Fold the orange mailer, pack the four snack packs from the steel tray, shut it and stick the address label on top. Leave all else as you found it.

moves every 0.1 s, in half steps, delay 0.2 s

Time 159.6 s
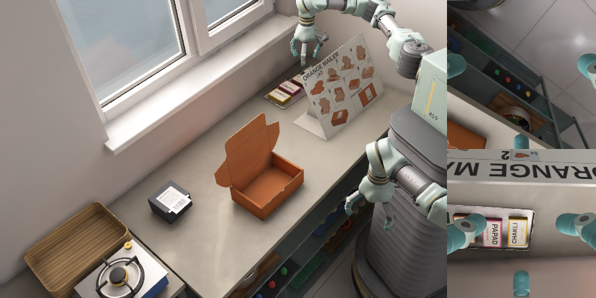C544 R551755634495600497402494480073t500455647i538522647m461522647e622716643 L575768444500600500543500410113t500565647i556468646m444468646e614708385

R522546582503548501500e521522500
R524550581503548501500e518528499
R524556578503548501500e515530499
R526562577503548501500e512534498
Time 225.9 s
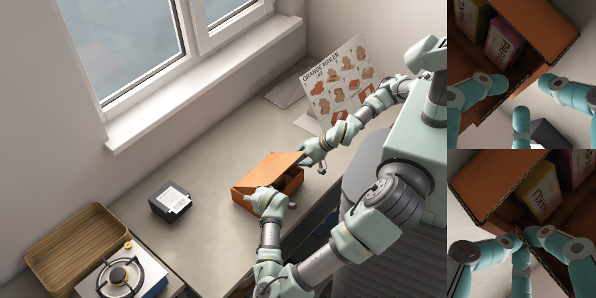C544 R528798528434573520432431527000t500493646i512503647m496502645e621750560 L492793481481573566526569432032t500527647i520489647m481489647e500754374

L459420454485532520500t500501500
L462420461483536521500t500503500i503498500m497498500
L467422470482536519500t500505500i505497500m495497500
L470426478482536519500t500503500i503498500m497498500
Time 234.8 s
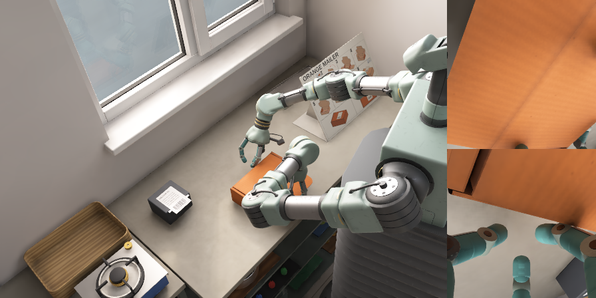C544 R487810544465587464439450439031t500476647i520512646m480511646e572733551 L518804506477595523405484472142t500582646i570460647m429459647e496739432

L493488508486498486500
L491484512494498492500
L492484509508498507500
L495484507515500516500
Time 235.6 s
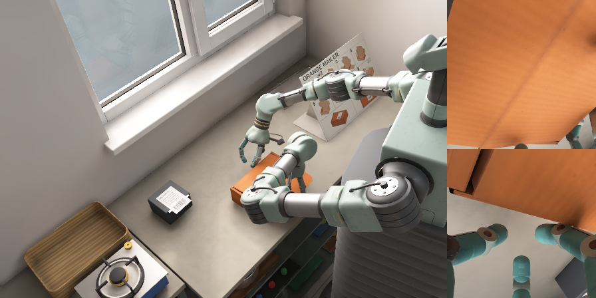C544 R487810544465587464439450438031t500476647i520512646m480511646e572733551 L517801508476594524406483471142t500582646i573458645m429459647e496737434

L480476516505500506500i494503503
Ri505500501 L476476521501500502500i492504504
Ri508501502 L471478525497500500500i490506505
Ri511501503 L464484531492500493500i488507507
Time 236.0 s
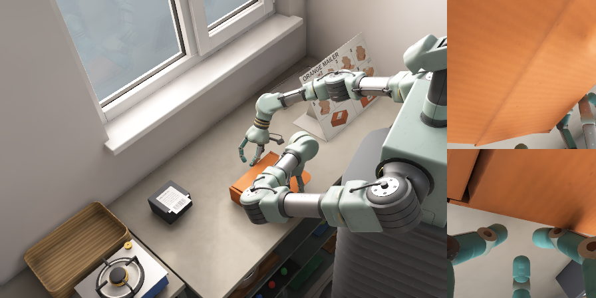C544 R486810545465587464439450439028t500476647i515511645m480511646e571733551 L514798510472592529407480470142t500582647i577455643m429459647e495736434

Ri513501503 L460488534489498489500i485509508
Ri515502504 L456492537486498486500i482510509
Ri517502504 L457494539486498486500i481511509
Ri518502504 L458494538491500489500i484509507
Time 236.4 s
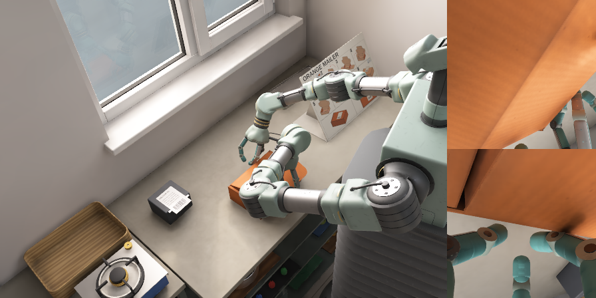C544 R486809545465586464439450439026t500476647i512511644m480511646e571733551 L509795515476594523406483471142t500582647i577455643m429459647e496731438

R505500491501498502500i517501503 L466490532494500492500
Ri514501502 L489482509496500495500i491505503
Ri511500502 L515474483498500497500i495503502
Ri508500501 L536464464498500497500i497501501
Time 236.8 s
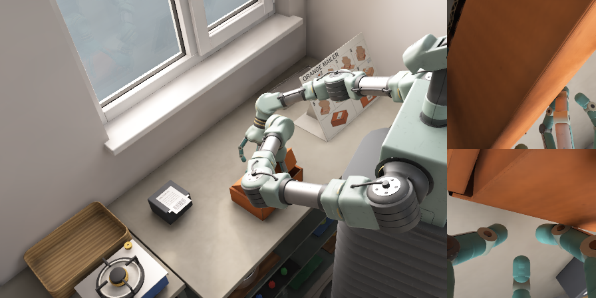C544 R486810545465586464439450439032t500476647i522512647m480511646e572733551 L503795521482597517405488472142t500582647i566462649m429459646e497729443

L542454457496500495500i499500500
Ri503500500 L542446457495500494500i501499499
Ri502500500 L541444458492500493500t500497500i504497498m503502500
Ri500499500 L537440463491500492500t500495501i501499499m505503502
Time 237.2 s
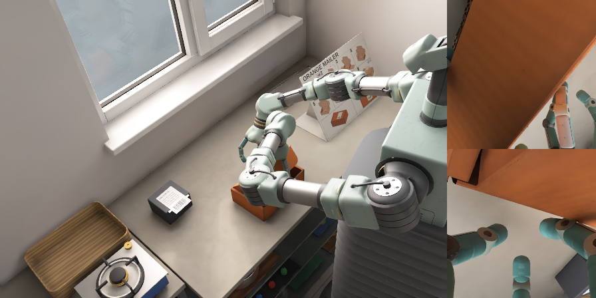C544 R486810544465586464439449439035t500476647i527512648m480511646e572733551 L508789517485598515405490472142t500582647i564463650m429459646e494724441

Ri499499500 L531438468491500492500t500491503i494504502m511507504
Ri498499500 L520436480493500491500t500487503i486509503m517510505
Ri497499500 L511440489493500491500t500498498i502499497m500500498
Ri497500499 L503456495t500502497i506497496m495497496
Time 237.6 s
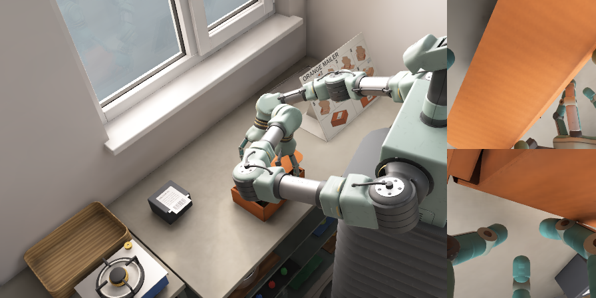C544 R486810544465586464440449438035t500476647i526512648m480511646e572733551 L513780511489599511404492472135t500576648i564463649m434462648e492718440

Ri496500499 Lt500505498i507496497m493496497
Lt500494501i493504501m507504501
Lt500501500i500500499m500500499
R502494496 Lt500501500
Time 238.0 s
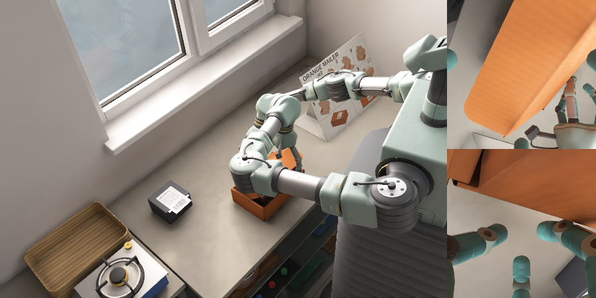C544 R487810544465586464440450438032t500476647i523512647m480511646e572733551 L515772510493599508404495473131t500574647i564464647m436463647e490711441

Lt500503499
L499498498t500499500i501499500m499499500
R505496496 L492504506499500498500t500495500i494503501m506503501
R508496494 L483510514496500498500t500496500i497501500m503502500
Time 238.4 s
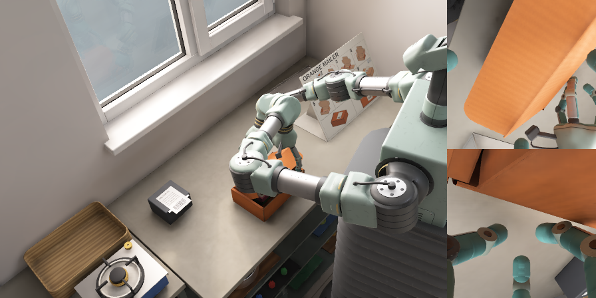C544 R486810544465586464440450438031t500476647i521512647m480511646e572733551 L515772510493599508404495473130t500573647i563464647m437464647e491711441

L479514519495500497500t500497501i497502501m503502501
L478516520496500495500t500492501i492505502m508505502
L484518515496500495500t500501500i499501500m502501500
L491524507t500497500i493504500m508504500
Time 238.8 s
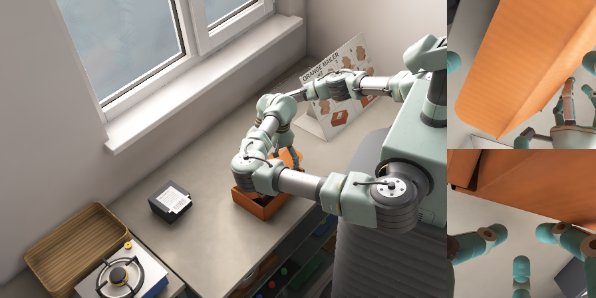C544 R487810544465586464440450438031t500476647i521512647m480511646e573733552 L512774513494600505404496473121t500568648i559466648m441466647e492713443

L502536496499500498500t500504499i504497498m495497498
L510552487501500502500i504497499
L515558483508500507500i506497498m494497499e506556482
L514556482514500514500i504498499e503558475
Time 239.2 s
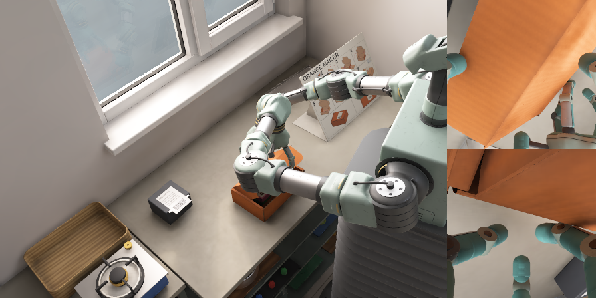C544 R487810544465586464440450438031t500476647i521512647m480511646e573733552 L511780514496600504404498473116t500567647i557467647m444468647e494717444

L512550486522500521500
L507544489525500526500
L502536496524500524500
L497524502518500519500i499501500
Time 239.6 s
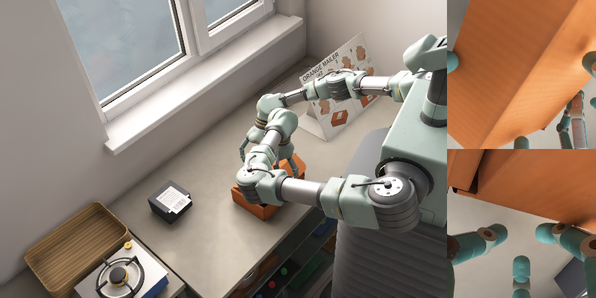C544 R487810544465586464440450438031t500476647i521512647m480511646e573733552 L512789512490599510404493473123t500569647i562464646m441466647e494725440

L487512510507500509500
L479502519498500497500i497502501
L470492526486500486500
L468488530479500476500i496503502
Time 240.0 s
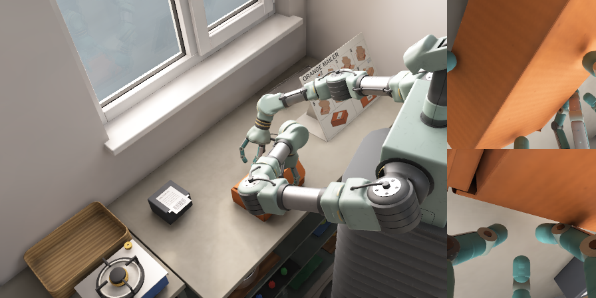C544 R487810544465586464440450438031t500476647i521512647m480511646e573733552 L512794513478595521405485471124t500569647i563464646m440466647e495730437

L469490529476500476500i494504502
L474496525480500478500i493505502
L484506515485500484500i491506502
L494514505491500489500i490506502
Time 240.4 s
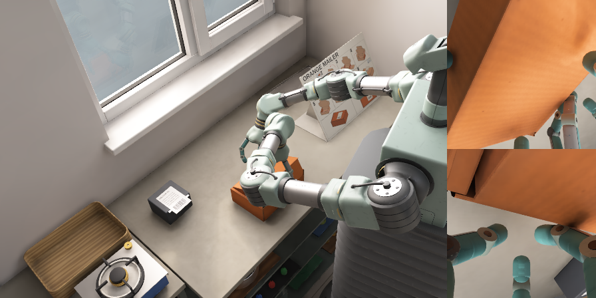C544 R487810544465586464440450438030t500476647i519512646m480511646e573733552 L507794518489599510404493473126t500569647i565463645m440466647e497727443

Ri503500500 L503518495500500500500i489506502
L509516488509500508500i489506502
Ri504500501 L510514484514500514500i489505502
Ri505500501 L512512483513500513500i489505502
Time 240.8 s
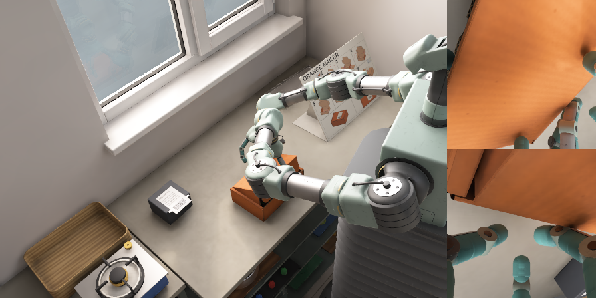C544 R487810544465586464440450438030t500476647i518512646m480511646e573733552 L505796520497600503404498473125t500569647i564465645m440466647e500727448

L512512486504500505500
Ri506500501 L513506487496500495500i491504502
L514486486490500490500
Ri506501502 L516464482489500489500t500498500i493503502
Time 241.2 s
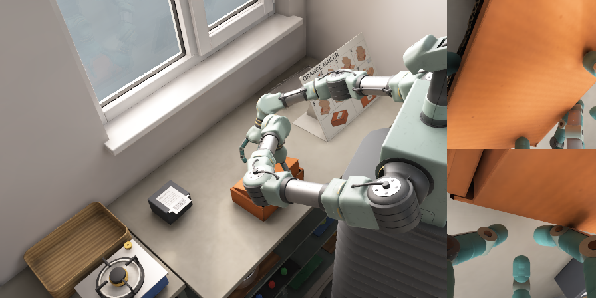C544 R487810544465586464440450438030t500476647i519511646m480511646e573733552 L507798518491599509404494473122t500570647i558466646m439466646e498730444

L513442484489500489500i495503501m504498500
L504432492493500491500i502499500m502499500
L489440509494500492500i506497499
Ri502500500 L476456521i507497499m499500500
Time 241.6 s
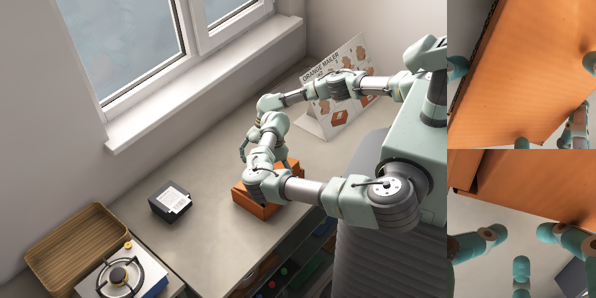C544 R487810544465586464440450438032t500476647i522512647m480511646e573733552 L509794516496600503404498473116t500569647i552469648m440465646e497726445

R502496496i501500500 L473488527t500501500i505498499
L476518524
Ri500499500 L483546514
L492558506500500500500
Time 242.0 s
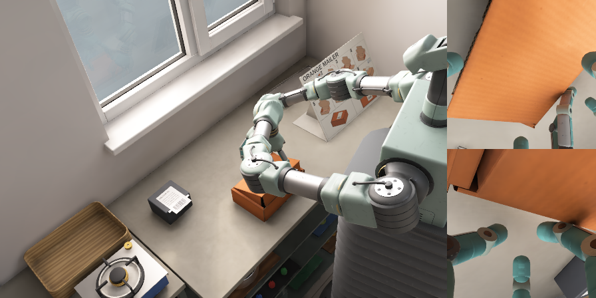C544 R487810544465586464440450438032t500476647i523512647m480511646e573733552 L505786519500600501404500473121t500569647i559466647m440465646e499721449

L498556497
R500494497i499500499 L499552496i495503501
R494488505 L500542497i492504502
R488476514 L500534497i491505502
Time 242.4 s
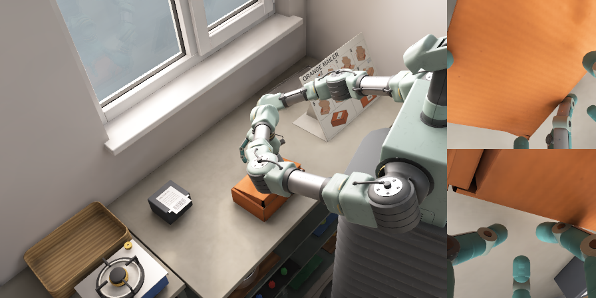C544 R487810544465586464440450438032t500476647i522512647m480511646e573733552 L504795521501600500404501473127t500569647i566462645m440465646e502726451

R493444526 L500528497i490506502
R506416533 L500522497
R523412535 L500514497
R533430535e529458541 L502508496i501500500
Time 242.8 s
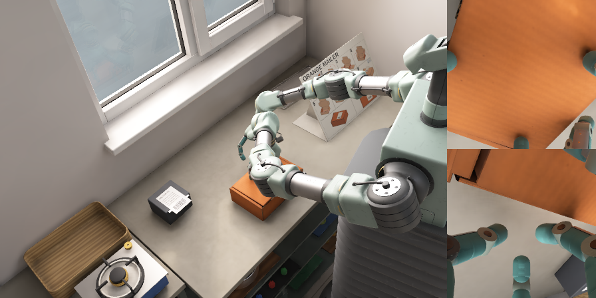C544 R486805547465586464440450438031t500476647i521512646m480511646e572729553 L504802521500600500404500473122t500569647i559466646m441465646e505730451

R534450534 L502486496i503498500m499501501
R530458532i499500500 L501466494
R523470520 L500462497t500499500
L502472496i501499500
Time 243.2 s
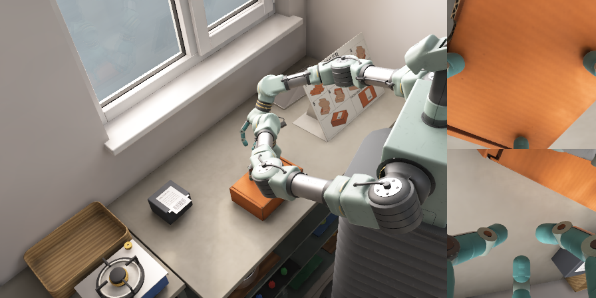C544 R491793554465586464440450438031t500476647i521512646m480511646e579722561 L504802521500600501404500473122t500570647i558466647m440465647e504729451

R508490497 Lm501500500
hold
hold
R534480498508488497500 L476486483505500506500t500497500i498502500m502501500
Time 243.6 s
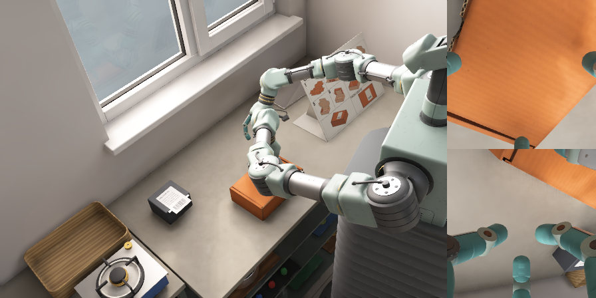C544 R493790556465586464440450438031t500476647i520512646m480511646e581721562 L504798521500600500404500473122t500569647i559465647m440466647e503728450

R568464500515476493500 L451478467509500511500t500497501i497502501m503502501
R596450496523466490500 L431472455514500514500t500497500i499501500m502501500
R602450484524464489500 L430474453515500516500t500497500i497502500m503502500
R600452472524462489500 L431480455515498516500i498501499m502501499
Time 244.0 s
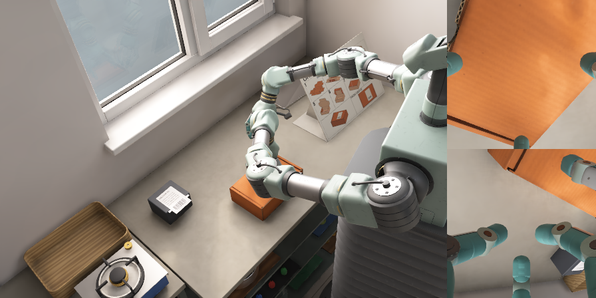C544 R500787556470589466444454431031t500476647i520512646m480511646e588717567 L498796518496600503404497473117t500566647i557467647m442467647e497727444

R601458469524464489500 L431484458515498516500t500494500i495503499m505503499
R602460465524464489500e549456523 L433490461515498516500t500499500i498501500m502501500
R604464464524464489500e546456520 L433492461515500516500t500495501i493504501m508504501
R608462463524464489500e550454519 L435496462515500516500t500497500i496503500m504502500
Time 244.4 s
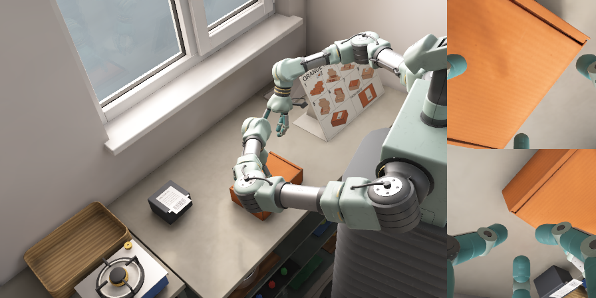C544 R515780553480594473457467416031t500476647i520512646m480511646e596711572 L487793512488599511404491472109t500562647i554469647m446469647e491726435

R606468467524466489500 L433498461515500516500t500491500i493504500m507504500
R577476475517476492500 L436500461515498516500t500492499i497502499m503502499
R539486488 L436502461515498516500t500492500i496502500m504502500
L436504464515500516500t500495500i496502500m504502500
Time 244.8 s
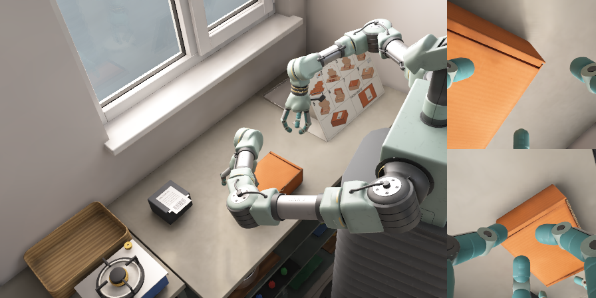C544 R534774548491598485474483405031t500476647i520512646m480511646e606703576 L475792506478595520406485471096t500557647i548472647m452472647e487728423

L434508465515500516500t500494500i496502500m504503500
L434508465515500516500t500496500i496502500m504503500
L436508464515500516500t500496500i496502500m504503500
L437508465515500516500t500496500i496503500m504502500
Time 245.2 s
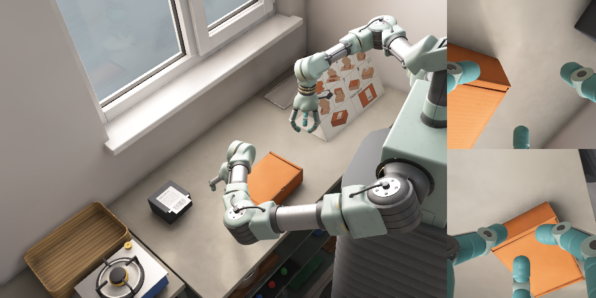C544 R539773547494599488479487403031t500476647i520512646m480511646e609701576 L462793499468590529408478468082t500547647i543475647m457475647e485731411

L437508465515498516500t500495500i496503500m504502500
L434508465517498515500t500495500i496503500m504502500
L434510465517498515500t500495500i495502500m504502500
L433510464515500516500t500495500i495502500m505503500
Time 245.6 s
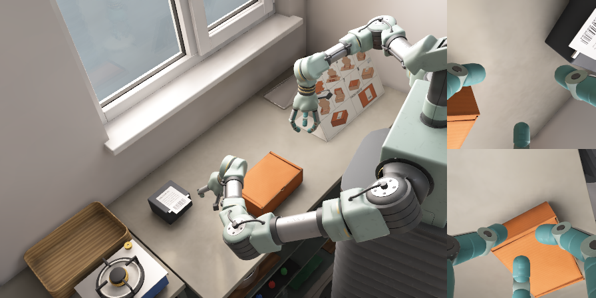C544 R539773547494599488479487403031t500476647i520512646m480511646e609701576 L450795494460584537410472466071t500542647i539478647m461478647e485734402

L434508465515500516500t500494500i495502500
L432506465515500516500t500495500i496503500m505503500
L434504465514498514500i495503500m505503500
L455502475510500510500i496503500m505503500
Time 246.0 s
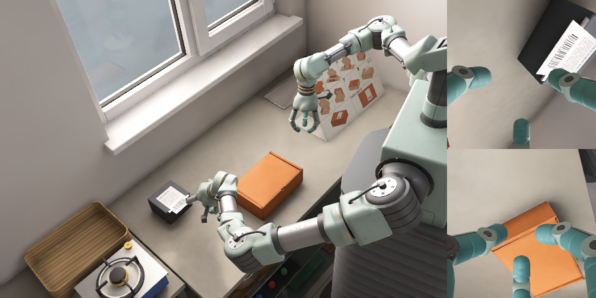C544 R539773547494599488479487403031t500476647i520512646m480511646e608701576 L440797489453577543413468463061t500536647i534480647m466480647e485736397

Lt500496499i495503499m504502499
L498496497501500502500t500500499i498501500m502501500
Lt500501500
hold
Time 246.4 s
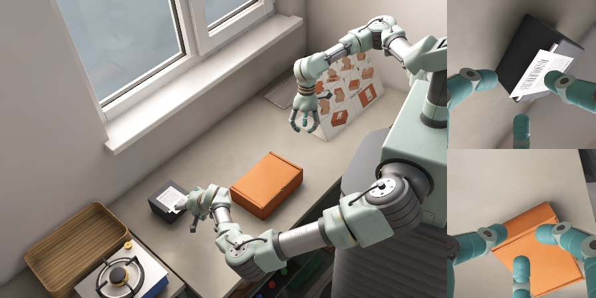C544 R539773547494599488479487403031t500476647i520512646m480511646e608701576 L430797485448571548415465461048t500531646i528484646m472484646e486737392

L502500499t500497501i497502500m503502500
L494518502t500498500i496502499m504502499
L483534508t500495499i493504498m507504498
L474532518t500494500i496502500m504502500
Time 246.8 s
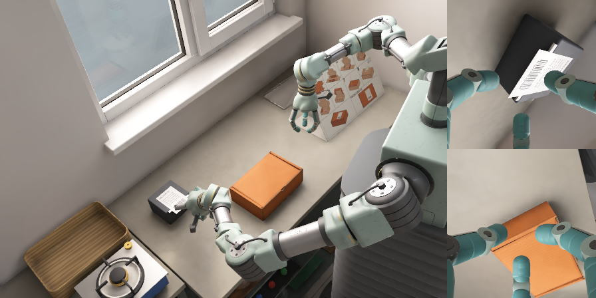C544 R539773547494599488479487403031t500476647i520512646m480511646e608701576 L430798485448571548415465460046t500531647i527485647m473485647e486737393

L468518528t500495500i497502501m503502501
L467504529t500496500i498501501m502501501
L474498525i499501500m501501500
L484494515t500495499i494504498m506504498
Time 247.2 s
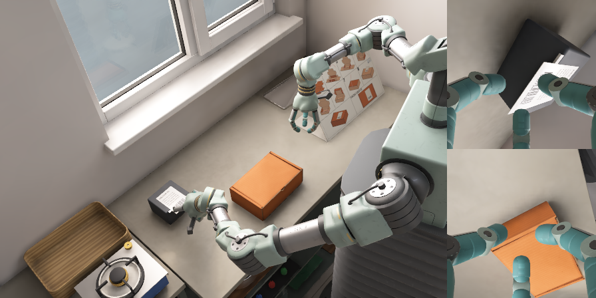C544 R539773547494599488479487403031t500476647i520512646m480511646e608701576 L426803488448571548415465460035t500526647i522487646m478487646e487738399

Lt500499500i498501499m502501499
Lt500496499i494503498m506503498
Lt500499500i499500500m501500500
Lt500496499i496502499m504502499
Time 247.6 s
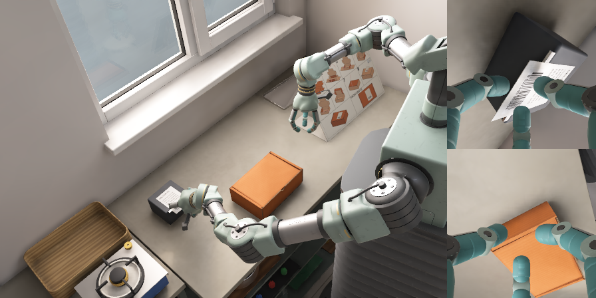C544 R539773547494599488479487403031t500476647i520512646m480511646e608701576 L422803491448571548415465461026t500522646i518490645m482490645e487737405

Lt500497501i499501502m501501502
hold
Lt500497501i498501501m502501501
Lt500496500i496502500m504502500
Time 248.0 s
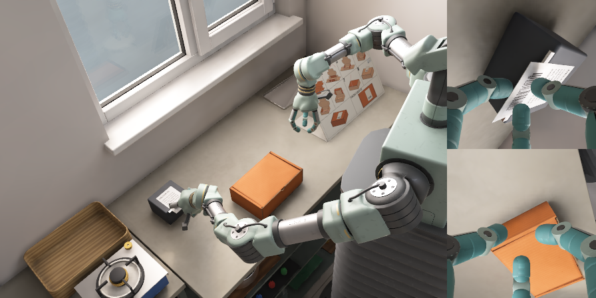C544 R539773547494599488479487403031t500476647i520512646m480511646e608701576 L422803491448571548415465460020t500518646i515491646m485491646e487737405

Lt500495500i495503500m505503500
Lt500495500
Lt500495500i500500499m505503499
L500498497t500495500m504501499
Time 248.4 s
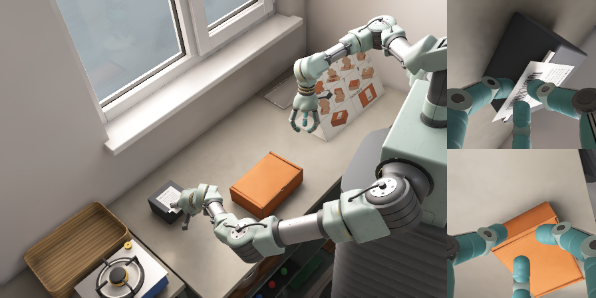C544 R539773547494599488479487403031t500476647i520512646m480511646e608701576 L422803491448571548415465460014t500514646i513492647m486493647e487737405

Lt500494500i500500499m502500499
Lt500494500m500499500
Lt500497498i496503498m503502499
Lt500495496i491506495m507504496
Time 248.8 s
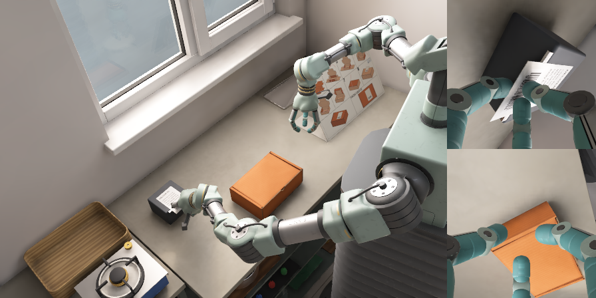C544 R539773547494599488479487403031t500476647i520512646m480511646e608701576 L422803491448571548415464460010t500509647i515491647m490494647e487737405

L504500499t500494495i490507494m509505495
L504490499t500493496i490507495
L503478500
L501462502
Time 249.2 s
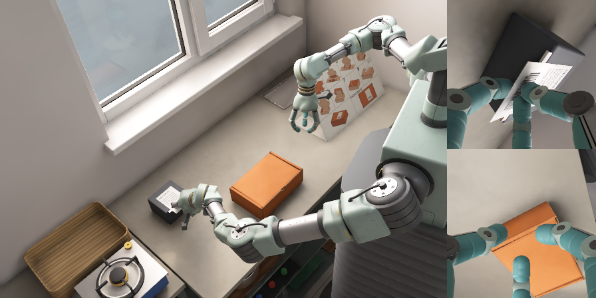C544 R539773547494599488479487403031t500476647i520512646m480511646e608701576 L422802491448570548415464460005t500508646i513492646m493497645e486737405

L498448504
L494432505t500496498i496502498m505502498
L492418509t500497499i498501499m503502499
L490406510
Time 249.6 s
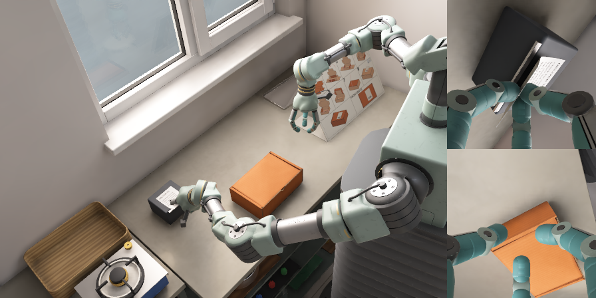C544 R539773547494599488479487403031t500476647i520512646m480511646e608701576 L421798492448571548415465460000t500507646i509495645m494496644e485735404

L490402510e481444508
L497404502i498502499
L502414496t500496498
L508444494
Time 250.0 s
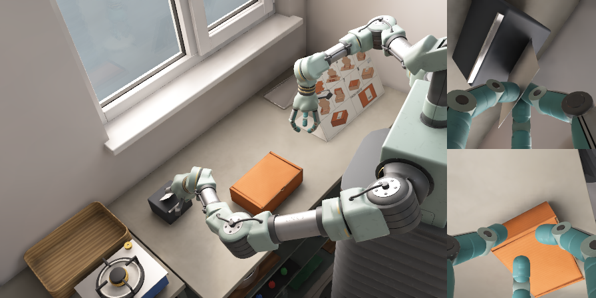C544 R539773547494599488479487403031t500476647i520512646m480511646e608701576 L419781494448571548415465460001t500507646i509495645m494496645e481724403

L505470493
hold
hold
hold
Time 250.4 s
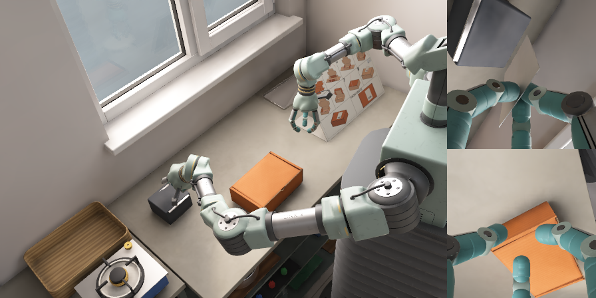C544 R539773547494599488479487403031t500476647i520512646m480511646e608701576 L420772493448571548415465460001t500507646i509495645m494496645e480721401

L543498512
L585498524
L618498534
L624496535
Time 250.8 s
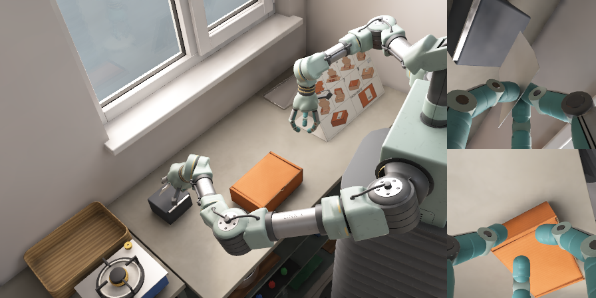C544 R539773547494599488479487403031t500476647i520512646m480511646e608701576 L423772495448571548415465460001t500507646i509495645m494496645e480721401

L624498535
L622498536500502500500
L621498534
L621498534
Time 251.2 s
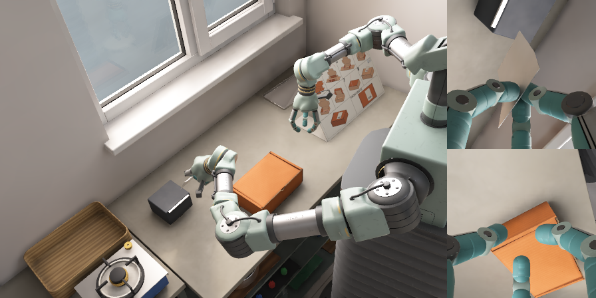C544 R539773547494599488479487403031t500476647i520512646m480511646e608701576 L444772501448571548415464460001t500507646i509495645m494496645e481725403

L622498536
L622498536
L621498534500502500500
L621496534
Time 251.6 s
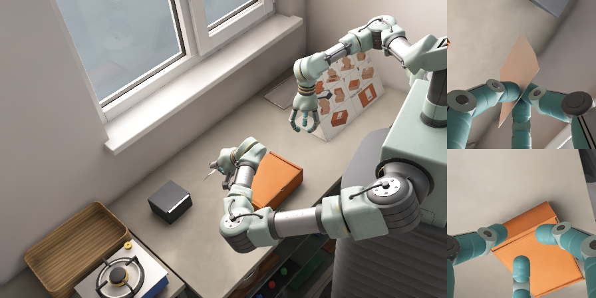C544 R539773547494599488479487403031t500476647i520512646m480511646e608701576 L465772507448571548415464461001t500507646i509495645m494496645e484730411

L621498534
L621498534
L621498534
L614502532
